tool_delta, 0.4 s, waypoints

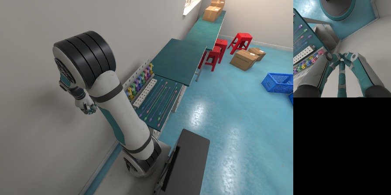R -352 657 450, 8 100 5, -90 5 43, 10, tips 0 -13 147, 12 -4 147, 8 11 147, -8 11 147, -12 -4 147. Base. Head -62 50. Camera 993, 0 76 65, 100 0 0

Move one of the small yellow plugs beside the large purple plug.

R388510519497495550499t500501499i500500499m499499500r501499500l500500499 B500500500
